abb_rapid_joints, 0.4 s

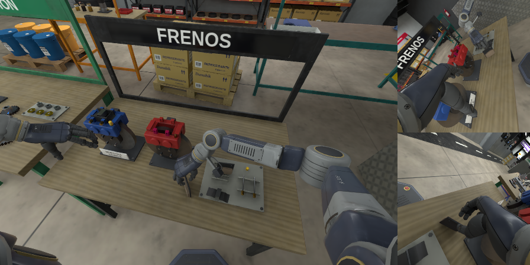R joints 20 62 -96 74 97 -56 -63, 413 50 103, 0 1 -100, -31 95 1, 18, tips 15 31 124, 24 64 125, 6 63 125, -10 40 66, -21 39 60. L joints -102 -62 123 73 99 -100 -78, 437 413 277, 11 -13 -99, -35 92 -16, 96, tips 15 12 123, 21 -106 124, 4 -106 125, -13 -107 122, -28 -104 102. Torso joints 644. Base. Head 0 49. Camera 112 2 742, 66 0 -75, 0 -100 0
T_ROB_R: MoveAbsJ [19.5,62.1,-95.7,74.3,97.5,-56.1,-62.8], vmax, fine, tool0;
T_ROB_R: g_MoveTo 17.8;
T_ROB_R: Set_thumb [15.1,30.5,124.4];
T_ROB_R: Set_index [24.1,63.6,125.3];
T_ROB_R: Set_middle [6.0,63.0,125.0];
T_ROB_R: Set_ring [-10.2,40.3,66.3];
T_ROB_R: Set_little [-21.5,39.0,60.1];
T_ROB_L: MoveAbsJ [-101.9,-62.4,122.9,73.1,98.9,-99.9,-77.7], vmax, fine, tool0;
T_ROB_L: g_MoveTo 96.0;
T_ROB_L: Set_thumb [15.0,12.0,123.1];
T_ROB_L: Set_index [21.1,-105.7,124.2];
T_ROB_L: Set_middle [4.0,-106.2,125.3];
T_ROB_L: Set_ring [-12.5,-106.9,121.6];
T_ROB_L: Set_little [-28.1,-104.4,102.2];
Set_torso [644.0];
Set_base [0.0,0.0,0.0];
Set_head [0.0,48.7];

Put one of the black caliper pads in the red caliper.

T_ROB_R: MoveAbsJ [19.3,61.6,-95.6,73.6,97.5,-56.2,-63.7], vmax, fine, tool0;
T_ROB_R: g_MoveTo 17.7;
T_ROB_R: Set_thumb [15.3,30.4,124.5];
T_ROB_R: Set_index [24.3,63.3,125.4];
T_ROB_R: Set_middle [6.0,63.2,125.1];
T_ROB_R: Set_ring [-10.3,40.3,66.4];
T_ROB_R: Set_little [-21.2,39.1,60.2];
Set_base [-0.2,-0.2,0.0];
